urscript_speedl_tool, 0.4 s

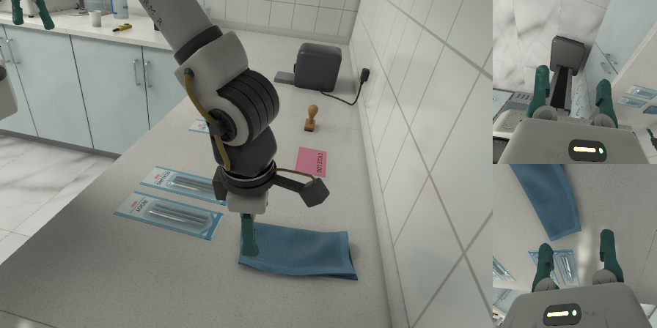R 40 325 335, 18 97 14, -17 17 -97, 72. L -507 185 838, 0 100 0, 97 0 -23, 72. Camera 441, 5 55 83, 100 -9 0

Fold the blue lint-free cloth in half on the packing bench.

speedl(in_tool([-0.004, 0.000, -0.009, 0.01, -0.01, -0.02]), a=5) # right
rq_move(0) # right
speedl(in_tool([0.000, 0.001, 0.000, 0.00, 0.00, 0.00]), a=5) # left
rq_move(0) # left
